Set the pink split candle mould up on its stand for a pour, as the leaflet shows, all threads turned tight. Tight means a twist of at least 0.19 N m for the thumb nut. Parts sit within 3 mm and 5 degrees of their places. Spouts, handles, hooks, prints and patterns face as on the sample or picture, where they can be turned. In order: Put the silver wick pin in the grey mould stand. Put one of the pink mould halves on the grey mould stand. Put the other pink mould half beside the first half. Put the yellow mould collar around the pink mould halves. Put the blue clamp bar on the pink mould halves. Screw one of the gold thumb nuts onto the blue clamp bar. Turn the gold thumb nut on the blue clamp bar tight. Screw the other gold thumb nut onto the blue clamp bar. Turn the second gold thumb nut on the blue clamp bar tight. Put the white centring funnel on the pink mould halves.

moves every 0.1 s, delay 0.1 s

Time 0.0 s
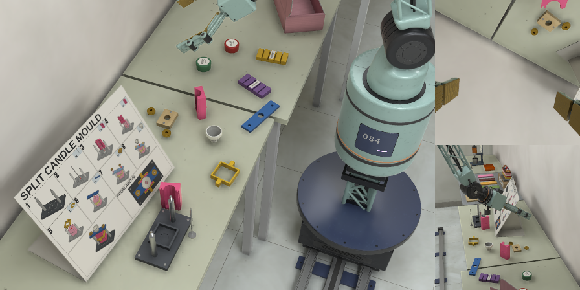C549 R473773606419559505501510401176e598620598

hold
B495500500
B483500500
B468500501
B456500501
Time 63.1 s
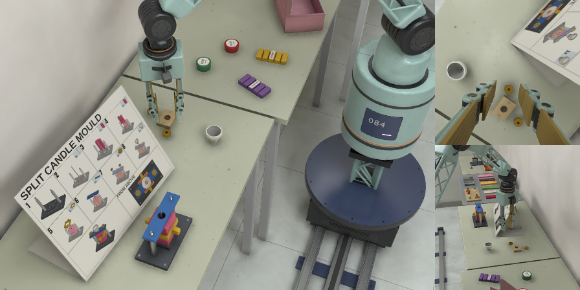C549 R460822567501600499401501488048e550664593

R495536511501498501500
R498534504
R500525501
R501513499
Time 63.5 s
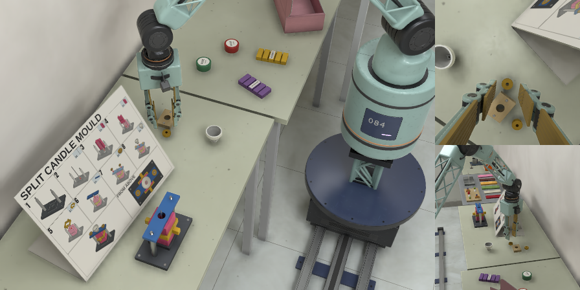C549 R460835568501600499401501487048e543670593

hold
R500499500
hold
R500502500
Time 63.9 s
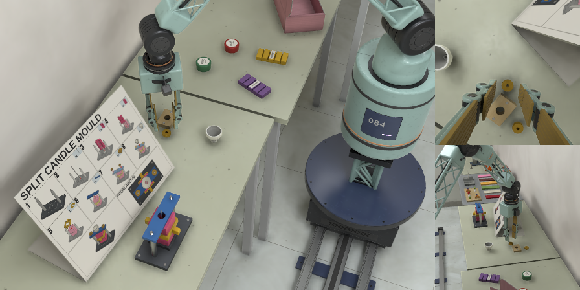C549 R460835568500600500401500487048e543670592

R500510500
R500518500
R500521500
R500518500
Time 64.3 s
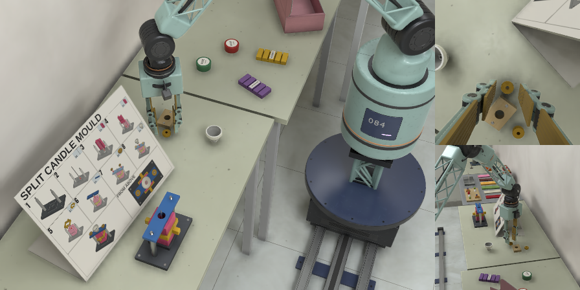C549 R460842568500600500401500487048e540674591

R500511500
hold
hold
R500500500500500500468
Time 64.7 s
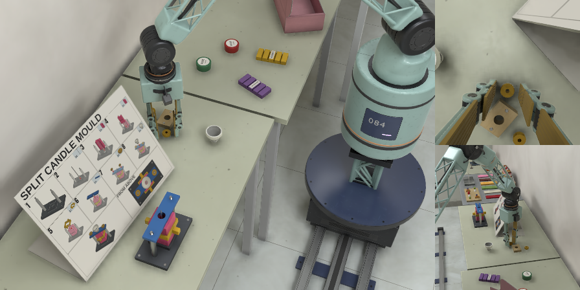C549 R460844568500600500401500487048e539675591

hold
hold
hold
hold
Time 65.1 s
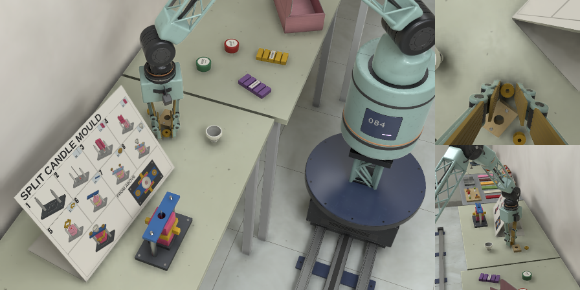C549 R460844568500600500401500487028e539675591

hold
hold
hold
R500488500
R500473500
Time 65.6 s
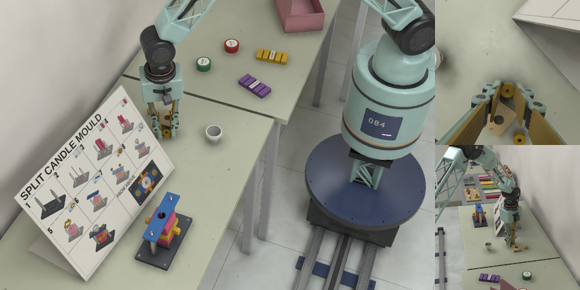C549 R460843568500600500401500487027e540674591

R500458498
R499453495501498500500
R500451487501493499500
R500454478500489499500
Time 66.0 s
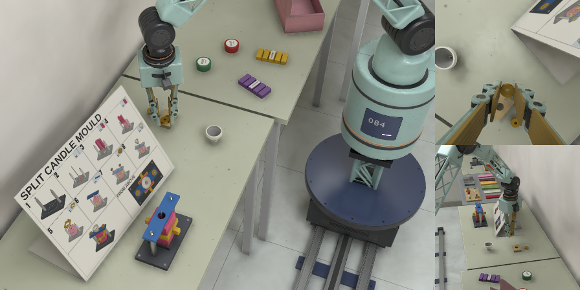C549 R460823566499600500402499482027e549665592

R499463469500485499500
R499472464500482500500
R499481462500481500500
R499486462500481500500
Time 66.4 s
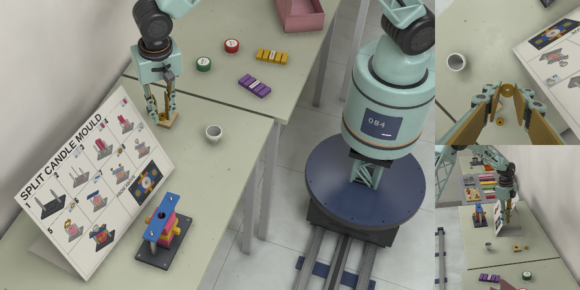C549 R459809549500600501411500455027e554663586

R498493463499481500500
R499495463499482499500
R499497463499482500500
R499498463499481500500
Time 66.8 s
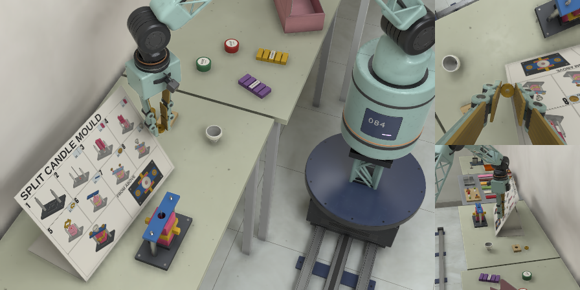C549 R459807535500600501424501435027e553666578

R499498463499481500500
R499498463499482500500
R499498463499482500500
R500497464498482500500
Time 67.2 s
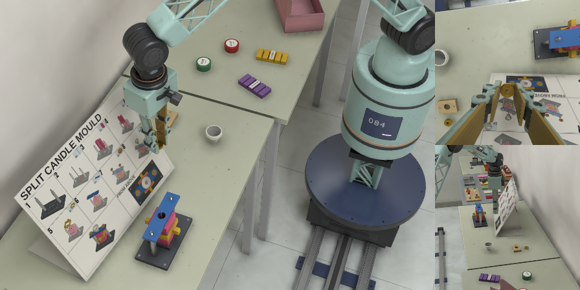C549 R458806519501600502446502416027e552671569

R499497464498482501500
R499498464499481501500
R499498463499481500500
R499498463499482500500
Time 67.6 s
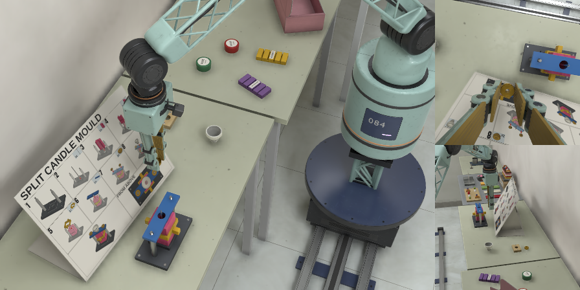C549 R458804503500600501472501404027e551676560

R499499463499482500500
R499497463499482500500
R499498463499482501500
R499498464499481501500
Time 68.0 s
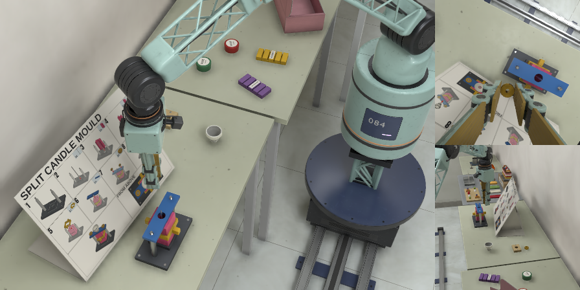C549 R457803487500600501500501400027e549684551

R500498463499481500500
R499498463499482500500
R499500463499482500500
R499501464499482500500
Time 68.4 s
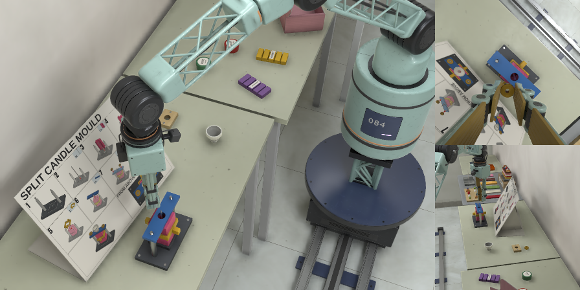C549 R457803469500600502531501405027e547693541

R499505466498483500500
R499510470498485500500
R499517482499491501500
R500522493
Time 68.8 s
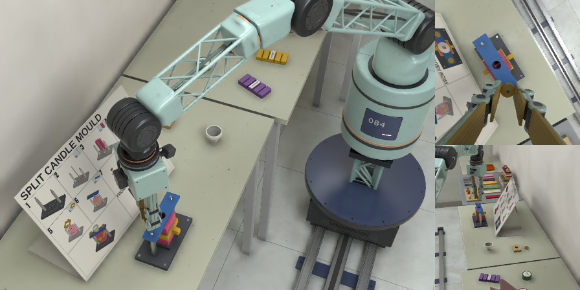C549 R456807459500600501548501412027e545703533

R500514500
R500505501
hold
hold
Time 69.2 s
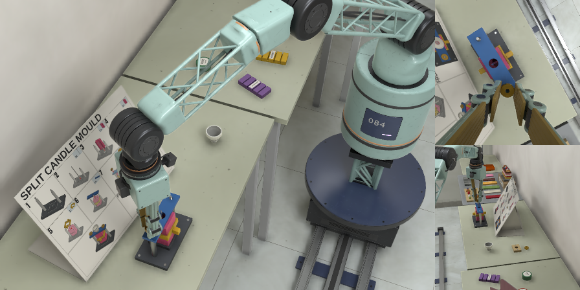C549 R456811459499600500548500412027e545703533

R500503500500500499500
R501505500
R500506500
R500505500
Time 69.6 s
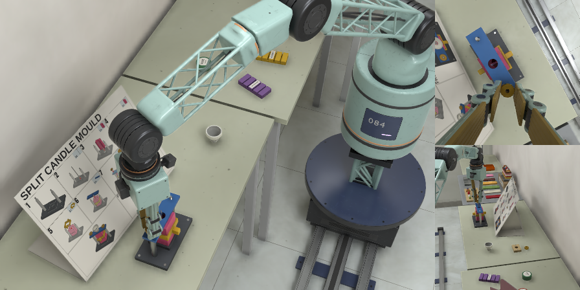C549 R457812459500600500548500412027e545704533

R500505501
R501505500
R500503500
hold
